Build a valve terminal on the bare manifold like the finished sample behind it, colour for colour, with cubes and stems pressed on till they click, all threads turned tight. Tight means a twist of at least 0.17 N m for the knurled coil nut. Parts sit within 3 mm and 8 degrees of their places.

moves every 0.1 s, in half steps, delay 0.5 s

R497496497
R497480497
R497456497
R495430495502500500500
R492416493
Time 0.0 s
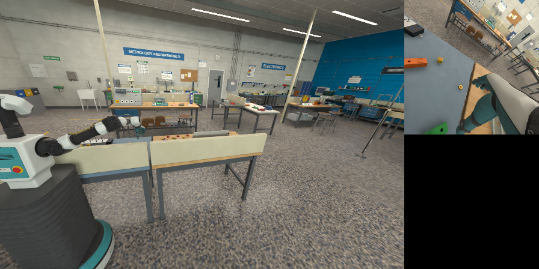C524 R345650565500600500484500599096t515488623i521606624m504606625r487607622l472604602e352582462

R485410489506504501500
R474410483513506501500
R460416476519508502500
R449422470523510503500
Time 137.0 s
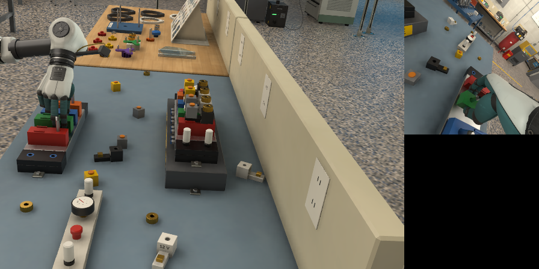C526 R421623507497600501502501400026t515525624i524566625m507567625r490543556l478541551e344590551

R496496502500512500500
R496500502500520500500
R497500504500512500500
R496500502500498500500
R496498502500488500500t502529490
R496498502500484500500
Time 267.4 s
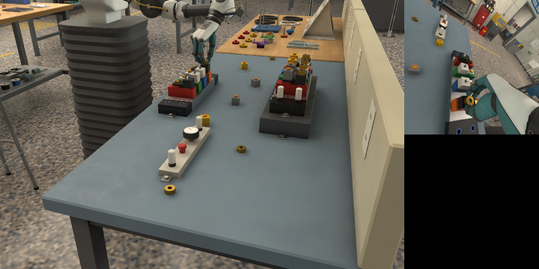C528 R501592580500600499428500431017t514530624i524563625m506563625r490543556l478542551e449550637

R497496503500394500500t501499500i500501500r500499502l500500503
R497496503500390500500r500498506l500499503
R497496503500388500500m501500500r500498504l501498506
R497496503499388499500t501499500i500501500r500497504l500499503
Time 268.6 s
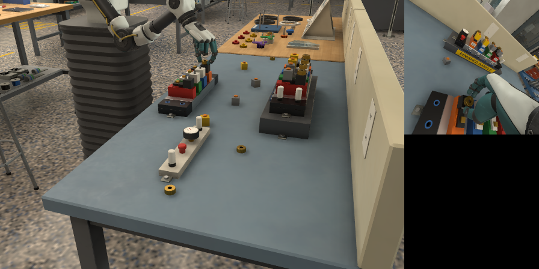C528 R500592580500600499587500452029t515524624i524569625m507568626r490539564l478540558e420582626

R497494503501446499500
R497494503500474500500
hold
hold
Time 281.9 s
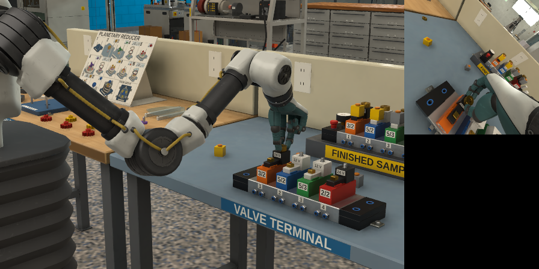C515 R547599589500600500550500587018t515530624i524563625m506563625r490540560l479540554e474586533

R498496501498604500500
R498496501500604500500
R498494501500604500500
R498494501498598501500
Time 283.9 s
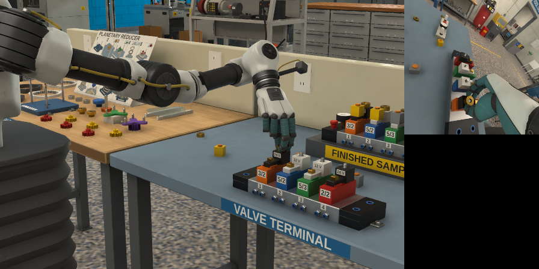C515 R547599589501600500526500403017t514530624i524562625m506563625r490543556l478542551e472558571

R497498497500394500500i500501500r501497504l500499503
R496494499500388500500t501500500m500501500r500498506l501498506
R496496499500386498500r500500504l500499504
R498496500500384498500r500500503l500500503
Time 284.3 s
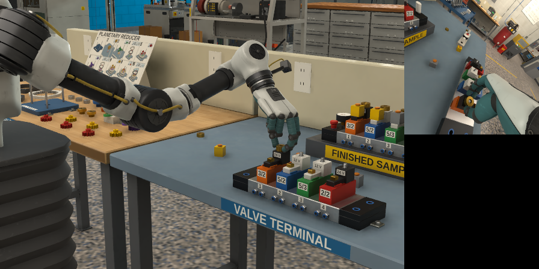C515 R547599590500600500563500422026t514526624i524567625m506567626r490543556l478542551e467571567

R498496500500386500500r500500502l500500502
R498494500500384500500r500500502
R496496499500384500500r500500502
R496496499500386500500r500500502l501500501
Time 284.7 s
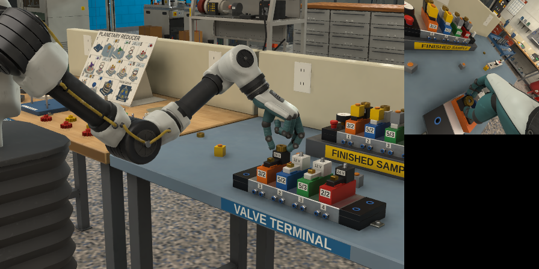C515 R546599589499600500599501487028t515525624i524568625m506568626r490540561l478540556e461586557

R498496500501398502500
R498496500501416502500
R498494500502444500500l500499501
R496494499502474500500
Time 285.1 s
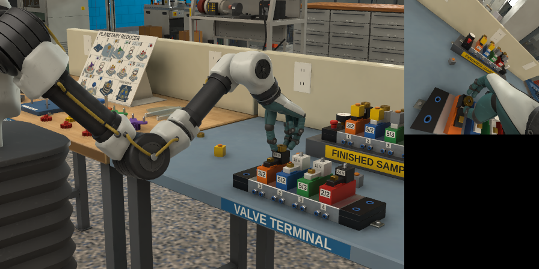C515 R547599589501600499577500564028t515525624i524568625m506569626r490541564l478540558e467590540

hold
hold
R498496500500500500500
hold
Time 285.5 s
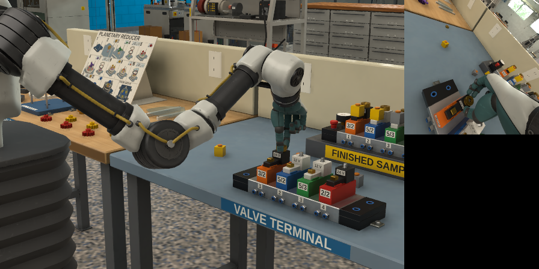C515 R547600589500600500520500598028t515525624i524568625m506569626r490541566l479540559e477582532

hold
Rt500505500i500495500m500494500
hold
Rt500505500i500495500m500494500
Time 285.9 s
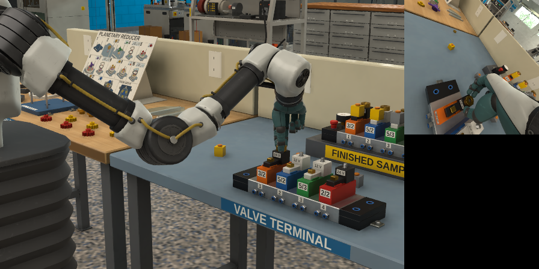C515 R546599589500600500514500599028t515525624i524568625m506569626r490540566l478539560e479580532

Rt500502500i499499500m500498499
Rt501508498i499496499m500496498r500500498l500501498
Rt501515495i499493497m499493496r500500497l501500497
Rt502517494i499491497m499492496r500500497l501501497
Rt502518494i498490497m500491496r500500497l501501497
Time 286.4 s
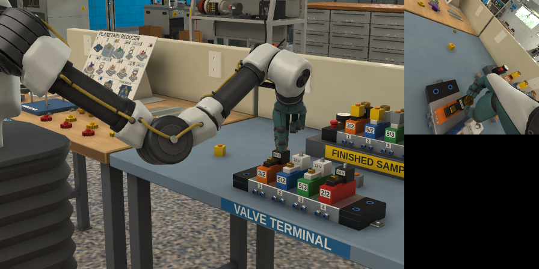C515 R547599589500600500514500599021t515529624i524565626m506565626r490540566l478539560e479580532

R498494500500508500500m500491497r500500497
R498496501500536500500r500500497l500500498
R496496501498568500500r500500497l500500498
R496496501498594500500
R496496501500608500500t501517494r500501497l500501498
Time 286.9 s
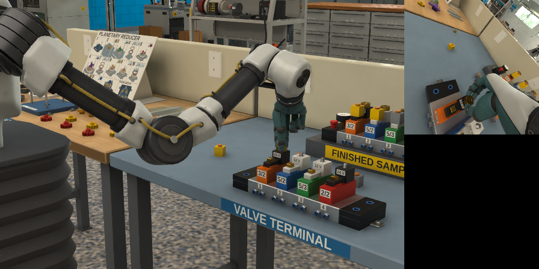C515 R547600589500600500514500599017t515531624i524563625m506563625r490540563l479540557e479580532

R498496501500614498500
R498496501500616500500
R498496501498616500500i499491497m500492497r500501499l500501499
R498496501498614500500
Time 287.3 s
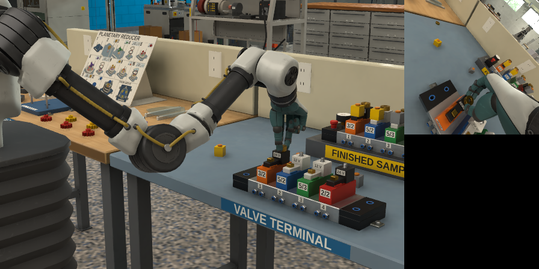C515 R546600589500600500545500589016t515531624i524563625m506563625r490540559l479540554e476584532

R498496500498616500500
R498496500498616500500t507518495i498494498r499501499
R498496500498612500500
R498496500498606500500
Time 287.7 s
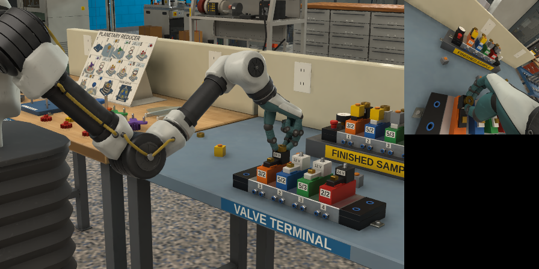C515 R546600589500600501592500539017t514531624i523562625m506562625r490541557l478541552e465590544

R498494500500590500500
R496496499500574500500t509518494i499493498m499490496
R496496499500564500500t512518495m499489496
R498494500500552498500
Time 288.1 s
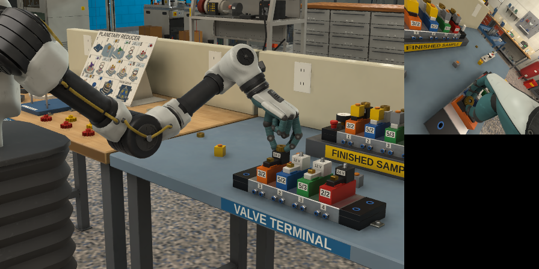C515 R547600590500600500587500450016t511531624i524561625m507563625r490542556l478542551e462583560

R500494500502532500500
Rt512516495m500493497
Rt512515496
Rt512514496i498493498m500494498
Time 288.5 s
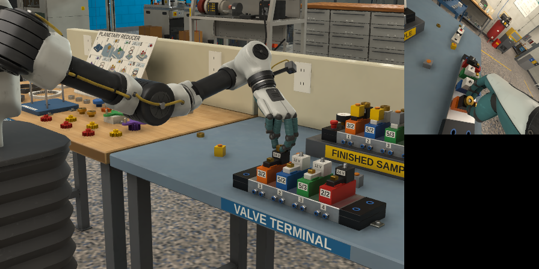C515 R547600589500600500548500412016t509531623i524562625m506563625r490543556l478542551e468568569

Rt510512497i498494498m499495498
R500496500500494498500t504505499i499498499m500498499
R500496500500488498500t499500500i500501500m500501500
R500496502502468499500t499498500i500503500m500503500
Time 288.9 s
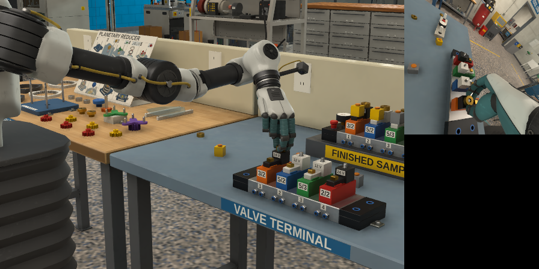C515 R546600589499600499525499403016t510531624i525562625m506562625r490543556l478542551e472556572

R500496502502446500500t499496500i500504500m500504500
R496498499500432500500t502495500i500505500m500505500r500500503l501498502
R494498499500420500500t503497500i500503500r500499504l500499503
R494498499500408500500t503499500r500498507l501498505
R496496499500398500500t503500500l500499504
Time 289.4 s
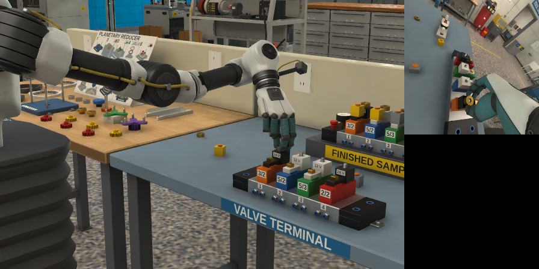C515 R546599589500600499528499404018t511530624i524563625m506563625r490543556l478542551e471559571

R497496497500392500500i499500500m500500499r500501503l500500502
R497496497500398498500r500500502l500500502
R498496500500414498500r500500502
R498496501500440498500
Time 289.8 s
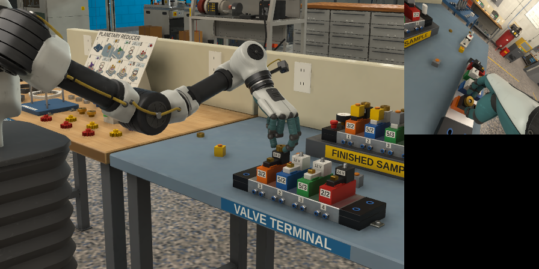C515 R547599590500600500568500426029t512525624i524568625m506569626r490542558l478541553e465575566

R498496501500472500500r500500501l501500501
R496496501r500499501
Rl501500501
hold
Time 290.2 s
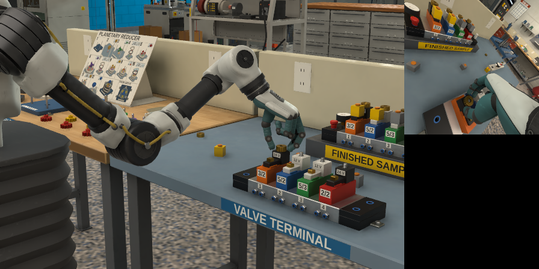C515 R546599589499600500598500482029t515525624i524568625m506569625r490541563l478540557e461588554

Rt500505500i500496500m500496500
hold
Ri500496500m500496500
Rt500504500i500496500m500496500
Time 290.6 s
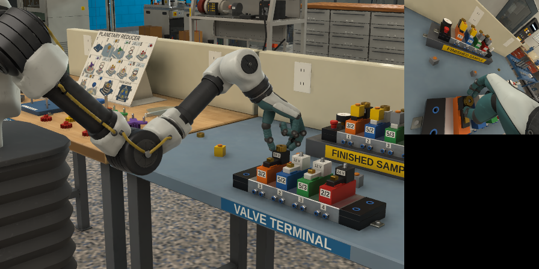C515 R546599589500600500598500518029t515525624i523568625m506569625r490541565l479539559e462590549

Rt500500499i501500500m500501500
Rt501507498i500497499m500498499r500500499l500500499
Rt501515496i499494498m500495498r500500497l500500497
Rt502519494i498491497m500492497
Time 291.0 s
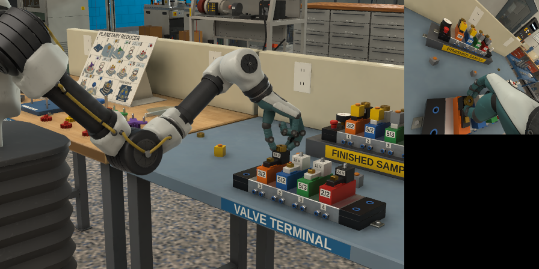C515 R546599589500600500598500517022t515528624i523565625m506566625r490540566l479539559e462590549

R498496500r500500497l501500497
Rt502518494i499491497m500492497r500500497
R498496500500496500500l501501498
R498496500500470500500r500500497l500500498
R498496500500440500500l500500498
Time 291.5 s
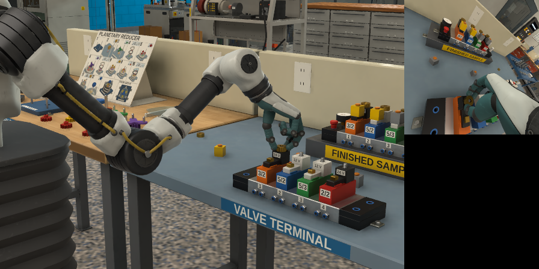C515 R546599589500600500599500517017t515531624i524563625m506564624r490540564l479540557e462590549

R498496500500424498500r500501497l500500498
R498496500500426498500
R496496501500452500500t497518494m500495498r500501498l500501498
R496496501500488500500
R498496501502542500500
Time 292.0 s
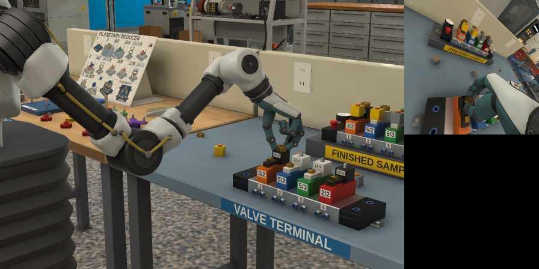C515 R546600589500600500598500520017t515531624i524563625m506563624r490540561l479540555e463590547

R498496501502586500500t497518494m500494498r500502499l500501500
R498496501500612500500
R500496502498616500500
R500496500498616500500t504518494i498493498m499491496
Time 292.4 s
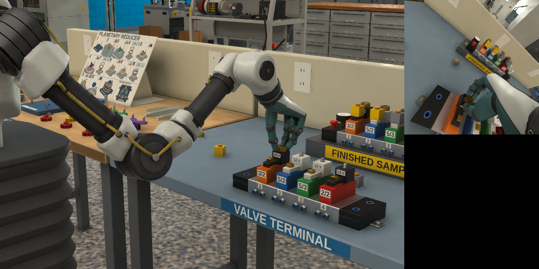C515 R547599589500600500575500566016t518531624i524563625m506562624r490541557l479540552e469589538

R499496498498616500500t507518494m499490496
R499496498498610500500
R498496500499606498500t510518495i498493498m500492497
R498496501499592498500t511518495
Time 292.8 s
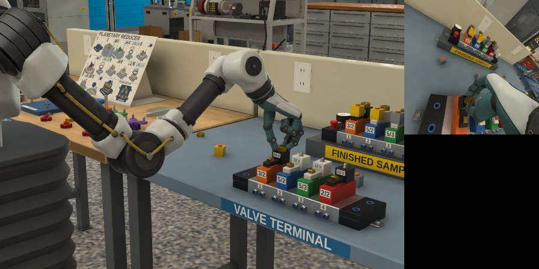C515 R546599589499600501597500522016t512532623i525562625m507564625r490542556l478542551e463590548

R501494504500574498500t513518494i498492497m500495498
R501496504502566500500
R503494503502558500500t516516495i498490497
R503494503502534499500
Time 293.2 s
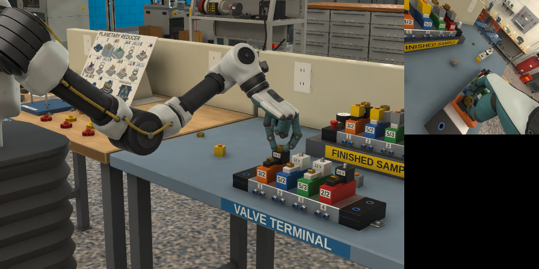C515 R546600589499600500583501445015t508532623i524562625m506563624r490543556l478542551e463580562

R503494503502512499500t519515496
hold
Rt518513496
Rt516511497i498493497m500498499
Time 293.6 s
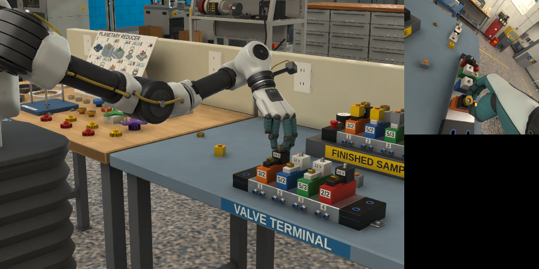C515 R546600589500600499540499408011t506535622i524563625m506560623r490543556l478542551e469565570

R505494503502498499500t508505499i499496499m500499500
R505494503502494499500t500499500i500501500m500501500
R505494505502476499500t501498500i500502500m500502500
R503494505502452500500t502496500i500504500m500504500
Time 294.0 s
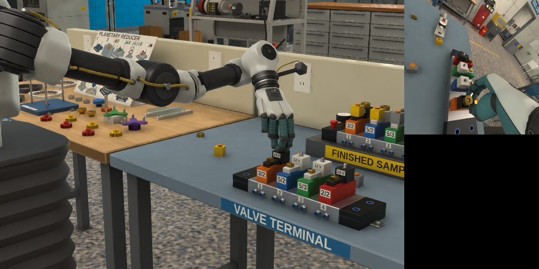C515 R546600589500600499525499403010t506536622i524562625m506559623r490543556l478542551e472558571

R500496502502434500500t506493501i500506500m500506500r500499502l500499502
R496496501502422500500t510492502i500504501m500507501r500499504l501498503
R494498499500414500500t511493502r500497505l501498506
R494496499500414500500t506497501m500501501r500499506
R496496499500416498500t502500501l500500503
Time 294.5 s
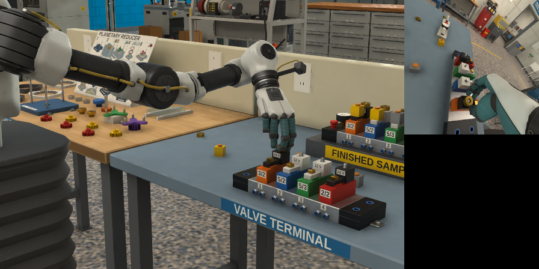C515 R546599589500600499531499405014t503533622i524564625m506562624r490543556l478542551e471560571

R496496499500428498500t500501500r500501503l500500502
R496498499500444500500r500500502l500500502
R498496501500470500500
hold
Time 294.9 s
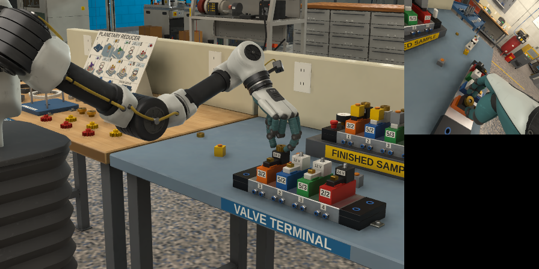C515 R547599590500600500569500428028t511526624i524569626m506569624r490541559l478540554e464577565

hold
hold
Rt500504500i499493499m500496500
hold
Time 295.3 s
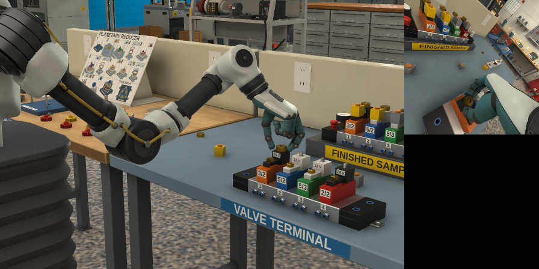C515 R546599589500600500598500479029t515525624i524569626m506569625r491541565l479539559e461586556

Rt500504500i500494500m500496500
Rt500504500i500501500m500496500
Rt499500500i500499500m501500500
Rt500508498i499495499m500497499r500500499l500500499
Rt501517495i499491498m500493497r500500497l500500497
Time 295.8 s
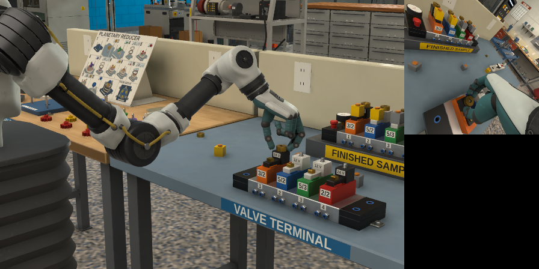C515 R546599589500600500599500483027t515525624i524567626m506568625r491540565l479539559e461587556

Rt502522492i498489496m499490495l501500497
Rr499500497
Rt502521493i498488496m500490496r499500497l501501498
R498496500500506500500l500500498
R498496500500528500500r500501497l500500498
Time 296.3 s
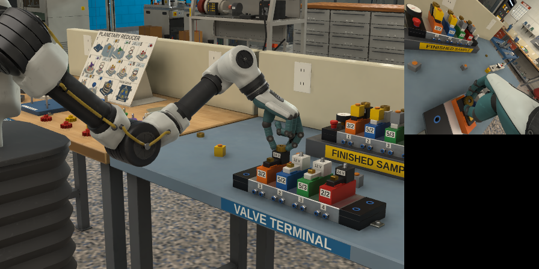C515 R546599589500600500599500483019t515530624i524563626m506564625r491540565l478539559e461587556

R498496500500552500500l500500498
R498496501500570500500
R498496500500580500500t505522493r500501498l500501498
R496496499498588500500
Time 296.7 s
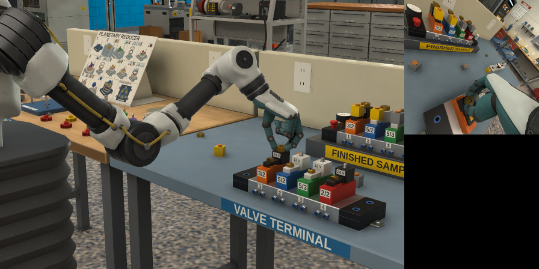C515 R546600589500600500599500483017t515531624i524562625m506563624r490540561l479540555e461587556

R497496497498586500500t511521493i498492497m498488495r500501498l500501498
R497496497500576500500t513520494l500501499
R497496497500568500500t515518495i498494498m499488496r500501499
R497494497500554500500t516517495m500490496
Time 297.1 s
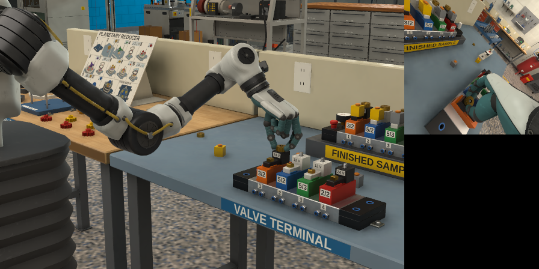C515 R547600590500600501585500447016t510531623i524560625m507564625r490541558l478540553e462582561

R498494500500530498500t517516495m500493497
R500496502502510499500t515514496m500494498
Rt515513497m500495499
Rt512513496m500495498
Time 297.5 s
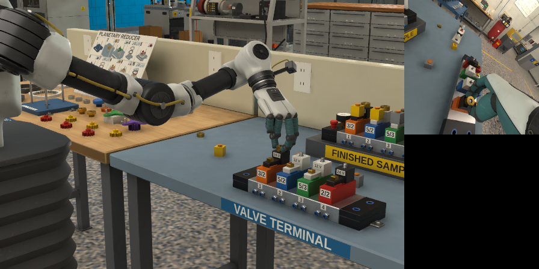C515 R547600590500600500548500412014t507532623i525559625m506564625r490542556l478541551e468568569

Rt508512497i498494498m500495498
R498496500500496500500t503505499i499497499m500498499
R498496500500492500500t499500500i500501500m500501500
R500496502500472500500t499498500i500503500m500503500
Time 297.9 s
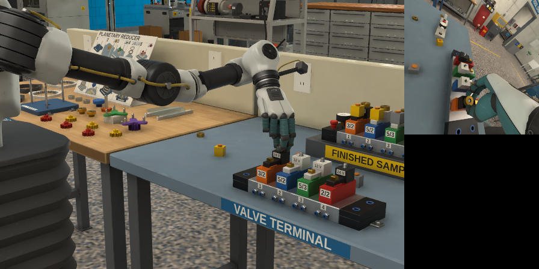C515 R546599589500600500525500403016t512531624i525561625m506562625r490543556l478542551e472557571

R498496501502448500500t500496500i500505500m500505500
R494498501500432500500t501495500i500506500m500505500r500500503l501498502
R494498499500422498500t502497500r500499504l500499503
R496496499500418498500r500498507l501498505
R496496499500414500500i499500500
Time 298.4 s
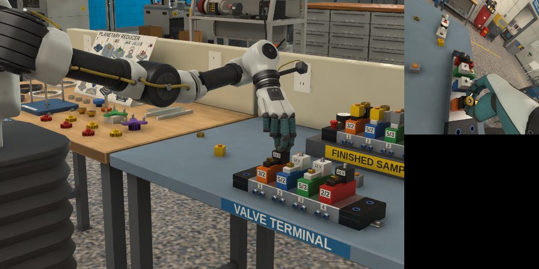C515 R547599589500600499528500404019t513529624i524562625m506563625r490543556l478542551e472558571

R496496499498418500500r500501503l500500502
R496496499500432500500r500500502l500500502
R498496500500450500500r500500502
R498496501500474500500l500500502
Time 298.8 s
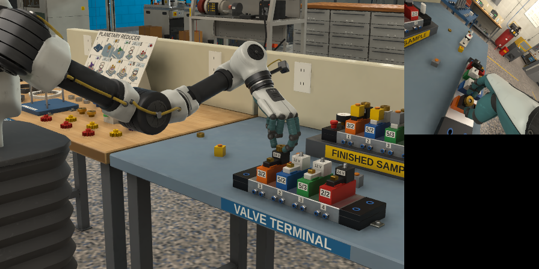C515 R547600590500600500566500425029t514524624i524568625m506569625r490542559l478540553e465574566

Rr500499501
Rl501500501
hold
Rt501504500i500497500m500497500
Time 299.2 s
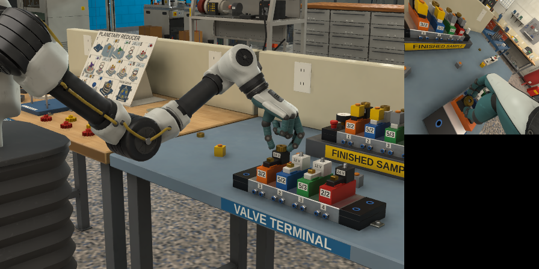C515 R546599589500600500594500467030t514524624i524569625m506569625r490541564l478540557e461585558

Rt501505500i500495500m500495500
Rt500505500i500495500
Rt500504500i500496500m500495500
Rt500503499i500498499m500499499
Rt501513496i499494498m500495498r500500498l500500499
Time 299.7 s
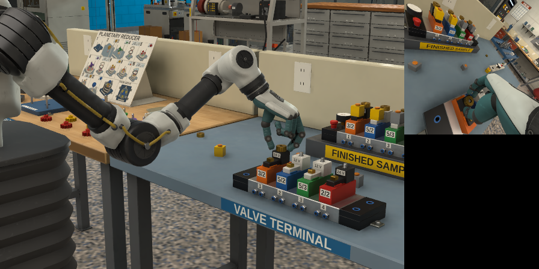C515 R546599590500600500599500483029t514524624i523568625m506569625r490540566l479539559e461587556

Rt502522492i498490496m500491496r500500497l500500497
Rt503525490i498488496m500489495
Rt503525491i498487496m500488495r500500497l501500497
Rr500500497
